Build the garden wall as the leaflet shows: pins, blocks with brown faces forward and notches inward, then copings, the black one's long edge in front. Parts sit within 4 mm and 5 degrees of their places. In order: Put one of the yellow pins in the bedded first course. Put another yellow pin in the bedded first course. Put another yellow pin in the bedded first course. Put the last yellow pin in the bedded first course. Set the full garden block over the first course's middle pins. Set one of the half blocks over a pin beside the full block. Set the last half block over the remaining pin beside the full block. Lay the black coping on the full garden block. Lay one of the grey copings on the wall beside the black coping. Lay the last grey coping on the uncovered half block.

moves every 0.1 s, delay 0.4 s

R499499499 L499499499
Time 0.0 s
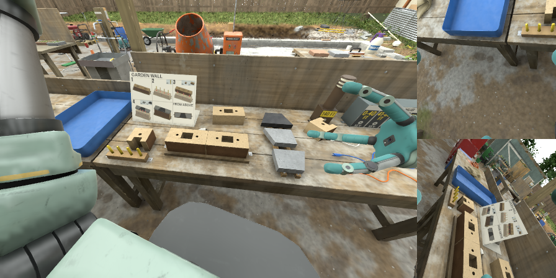C545 R561547302407507537534474590142t500418647i571541647m429541647e623603245 L379534287463573557587505550142t500582647i571459647m429459647e439485311 E521544

hold
R499499500499500499500
R498499503497501497500
R498500506494503494500
R497501509492505492500
R498502511490506490500e516470502
R500503513488509488500e519463500
R505504516486512486500e522456498
R510505517485516485500e521453496
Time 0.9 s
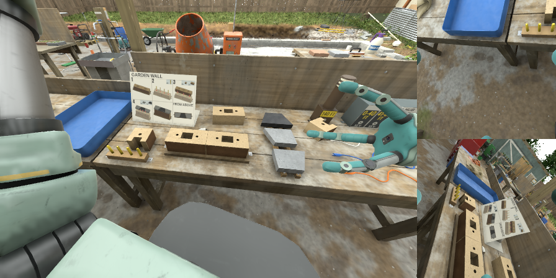C545 R560547303408512538534476591142t500418647i571541647m429541647e625599246 L379534287463573557587505550142t500582647i571459647m429459647e439485311 E521544

R517506518484519485500e521449492
R525505518484523485500e520447488
R535504517485527486500e519446482
R544502515486531487500e518448476
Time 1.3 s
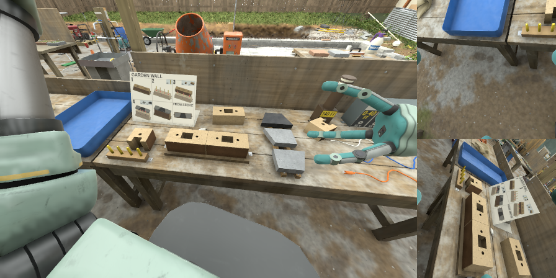C545 R561549309416531544541484590142t500418647i571541647m429541647e632585245 L379534287463573557587505550142t500582647i571459647m429459647e439485311 E521544

R553499512488535489500e515447471
R560496507490537492500e513452466
R566493502493539494500e509456462
R570492496495539496500e507464460
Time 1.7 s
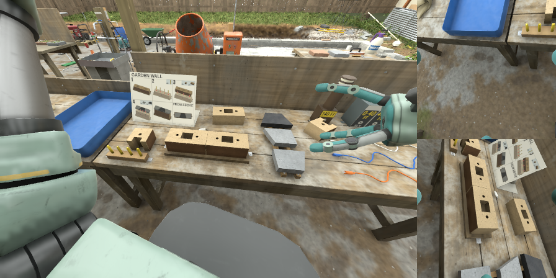C545 R568552315433550555559491580142t500418647i571541647m429541647e637572242 L379534287463573557587505550142t500582647i571459647m429459647e439485311 E521544

R572490491497539498500e505470459
R571489486499538500500e503476459
R568489482501536501500e501480460
R564490479503533502500e500487462 L500499499
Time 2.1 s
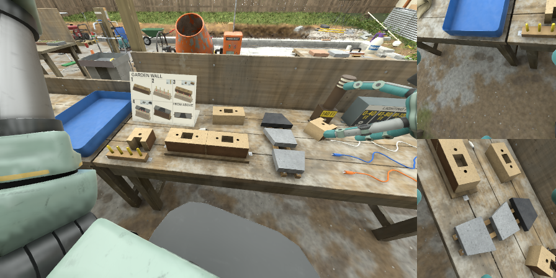C545 R592552319470565570588492546142t500418647i571541647m429541647e642552228 L379534287463573557587505550142t500582647i571459647m429459647e439485311 E521544

R557491477504530503500e499492466
R550493478504526504500e498494471
R541495479504522504500e498497475
R533496482503518503500e498498481
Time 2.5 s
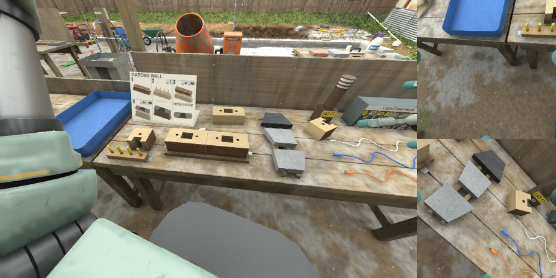C545 R617549314502566575600492504142t500418647i571541647m429541647e642544214 L379533287463573557587505550142t500582647i571459647m429459647e439485311 E521544

R524497486503513502500
R515497490502509501500
R508498494
hold
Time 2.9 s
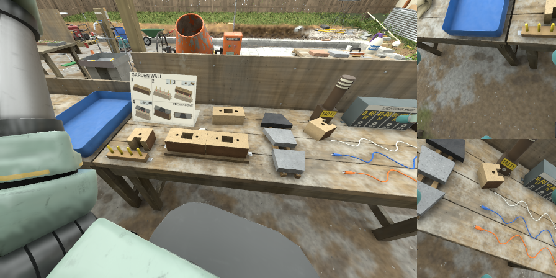C545 R633547308520563575597497477142t500418647i571541647m429541647e642543206 L379534287463573557587505550142t500582647i571459647m429459647e439485311 E521544

hold
R499499500500500500500
hold
Lt500498500i498501500m502501500
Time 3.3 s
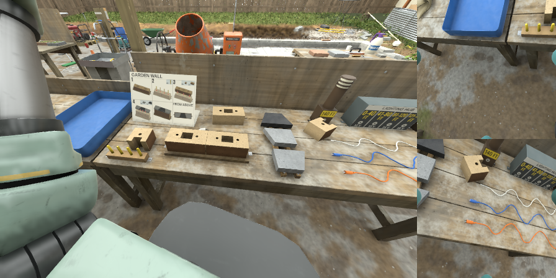C545 R640547304528562573593500464142t500418647i571541647m429541647e642544202 L379533287463573557587505550142t500582647i571459647m429459647e439485311 E521544

R498498499 L495502501500501500500t500490500i491505500m509505500
L491505504500502499500t500488500i490506500m510506500
L485514512500506499500t500489500i490506500m510506500
L480523521500510498500t500493500i491505500m509505500
L480534531500514498500t500494500i490506500m510506500
L484541539499517497500t500495500i490506500m510506500
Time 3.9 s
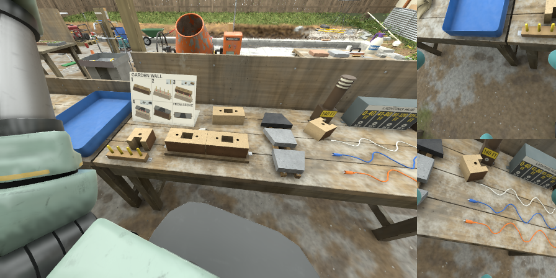C545 R641547304528562573593500464142t500418647i571541647m429541647e641544202 L379534288463573557587505549135t500576647i565462647m435462647e439485311 E521544

L492546545500520498500t500494500i490506500m510505500
L499548547500521498500t500493500i490506500m510506500
L507548548502521498500t500492500i490506500m510506500
L512548546502520497500t500492500i490506500m510506500
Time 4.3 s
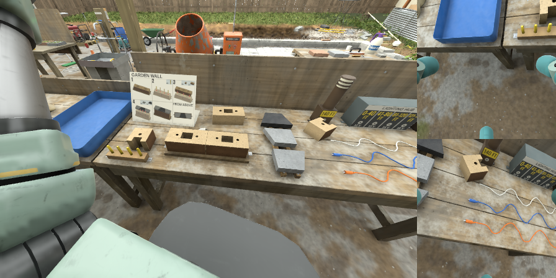C545 R640547304528562573593500464142t500418647i571541647m429541647e642544202 L373544297474574562593503536107t500564647i552470647m448470647e431490315 E521544

L518547545503520497500t500492500i490506500m510506500e501522518
L522547543503520498500t500491500i489506500m510506500e503521517
L526547541504520498500t500492500i489506500m511506500
L530547539504520498500t500489500i489506500m511506500
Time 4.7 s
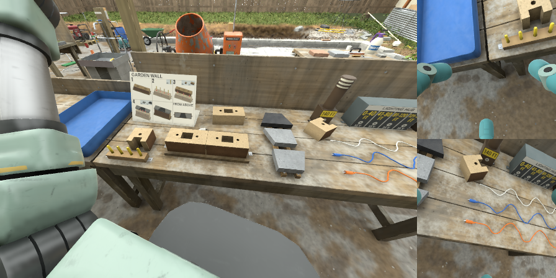C545 R640547304528562573593500464142t500418647i571541647m429541647e642543202 L375560314492574566599500512083t500555647i540477647m460477647e427499321 E521544

L533547536504520498500t500488500i489506500m511506500
L537546533505520498500t500487500i495503500m505503500
L540546530506519498500t500487500i496503500m505503500
L543546526507519498500t500490499i498501499m502501499
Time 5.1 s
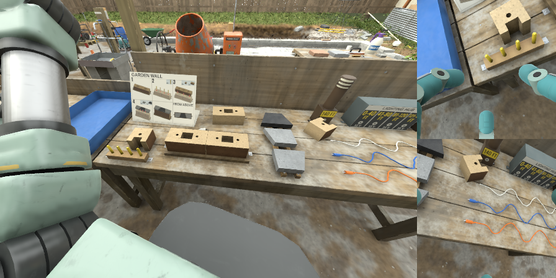C545 R640547304528562573593500464142t500418647i571541647m429541647e642544202 L382575327508572569600497492060t500546647i529483647m470483647e428504325 E521544

L544546523507519498500t500491497i487508495m513508495
L544546520507519498500t500495500i499500500m501501500
L540544520507518498500t500494498i493504497m507504497
L534542520507516498500t500500501i505497502m495497502e496529510
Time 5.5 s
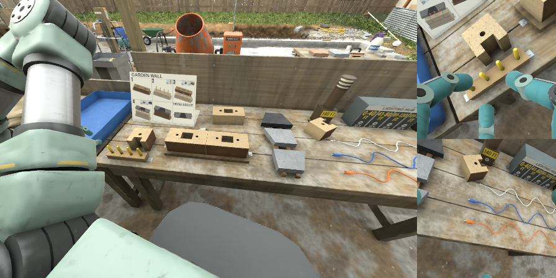C545 R640547304528562573593500464142t500418647i571541647m429541647e642544201 L398593340527567569594496466036t500528647i521488647m479488647e428514331 E521544

L524534519507513499500t500500501
L515525515505510499500
L507513509
L503505504
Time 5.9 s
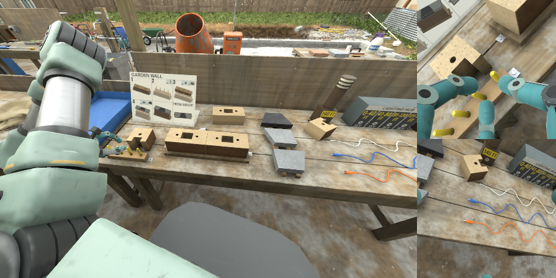C545 R640547304528562573593500464142t500418647i571541647m429541647e642544201 L412608347543560567585498447022t500522645i515491645m485491645e427524335 E521544

hold
hold
hold
L499499499
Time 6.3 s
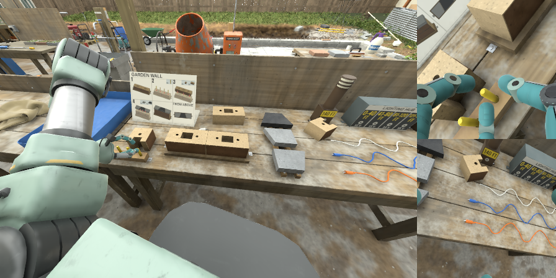C545 R640546304528562573593500464142t500418647i571541647m429541647e642543201 L416615351550557565580500440030t500523647i520489647m480489647e426528336 E521544

hold
hold
L498498498
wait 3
L498501501
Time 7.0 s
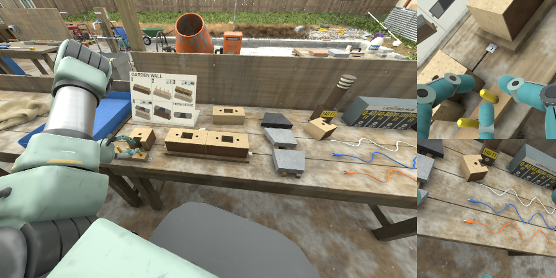C545 R640546304528562573593500464142t500418647i571541647m429541647e642543201 L417615351550557565580500440030t500523647i520489647m480489647e426529337 E521544

L497504503
L495508507
L494511509
L495515510501500500500
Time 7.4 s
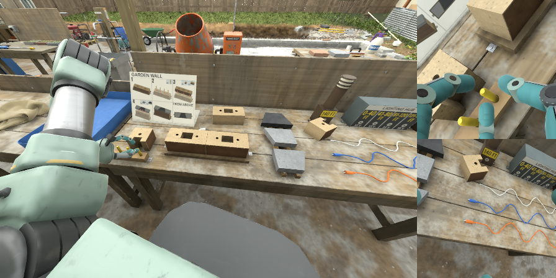C545 R640546304528562573593500464142t500418647i571541647m429541647e642543201 L416615351550557565580500440030t500523647i520489647m480489647e426529337 E521544

L497519508
L499521506
L501521505
L502517504
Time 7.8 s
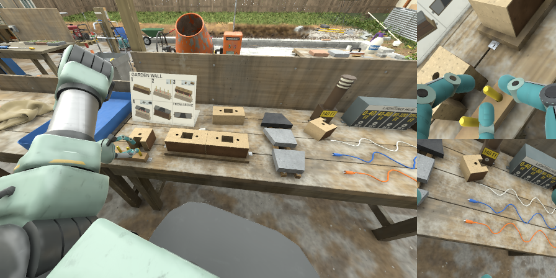C545 R640546304528562573593500464142t500418647i571541647m429541647e642543201 L415618354550557565580500440030t500523647i520489647m480489647e426533338 E521544

L502513502
hold
L500502499
hold
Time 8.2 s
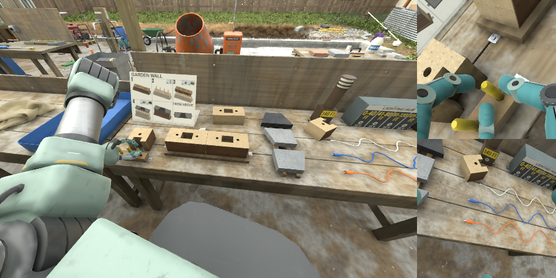C545 R640546304528562573593500464142t500418647i571541647m429541647e642543201 L415626356550557566580500440030t500523647i520489647m480489647e426540339 E521544

hold
Lt500498500i498501500
Li496502498
hold
Lt500498500i496502498m501501500
Lt500498501i496502498m502502500
Li496502498
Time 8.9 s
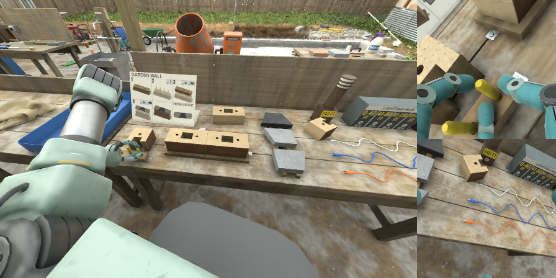C545 R640546304528562573593500464142t500418647i571541647m429541647e642543201 L415628357550557566580501440028t500522647i518489646m481488646e426542339 E521544

Lt500497500i496502498
Lt500496499i496502498
Li496502498
Lt500496499i497503498
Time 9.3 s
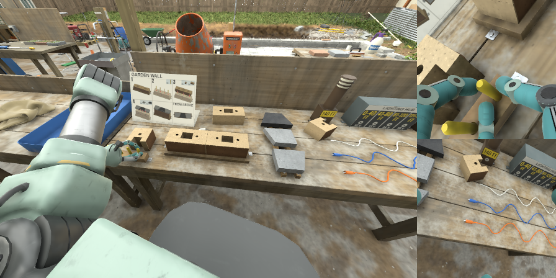C545 R640546304528562573593500464142t500418647i571541647m429541647e642543201 L415628356550557566580500440022t500520647i514492644m482490646e426542339 E521544

Lt500496499i497503498
Lt500496499
Lt500495498
Li499502500m502501500
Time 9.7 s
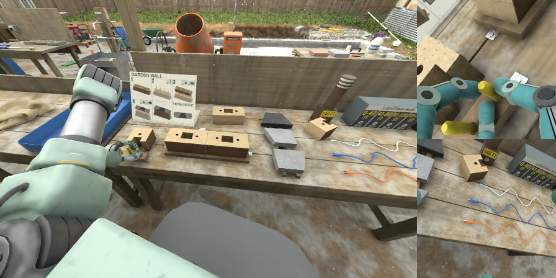C545 R640546304528562573593500464142t500418647i571541647m429541647e642543201 L415628356550557566580500440017t500517647i511493642m483490646e426542339 E521544

Lt500495498i497503498m504502498
hold
Lm504502498
Lm504502498
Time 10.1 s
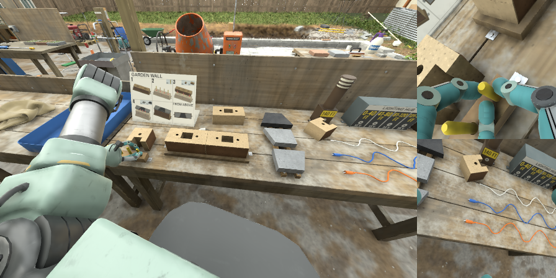C545 R640546304528562573593500464142t500418647i571541647m429541647e642543201 L415628356550557566580500440016t500516647i510492642m483490646e426542339 E521544

Lm504502498
Lm504503498
Lt500496498m503503498
Lm502503499
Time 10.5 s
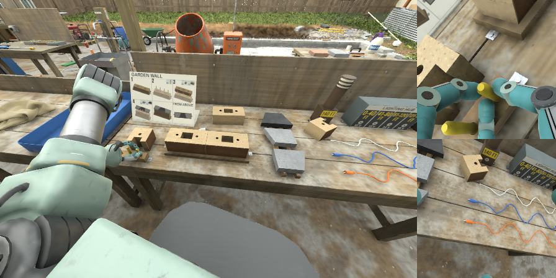C545 R640546304528562573593500464142t500418647i571541647m429541647e642543201 L415628356550557566580500440013t500515647i510492642m488492644e426542339 E521544

hold
hold
hold
hold
hold
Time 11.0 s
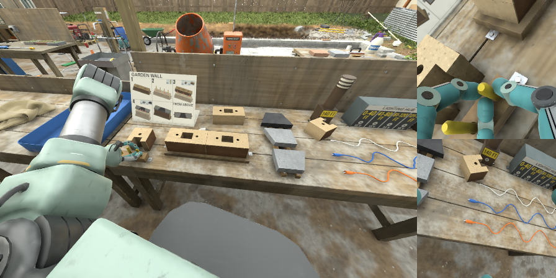C545 R640546304528562573593500464142t500418647i571541647m429541647e642543201 L415628356550557566580500440012t500516647i510492642m489493644e426542339 E521544

L500499500
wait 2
L500497499
L500495499
L500490499
L500484499
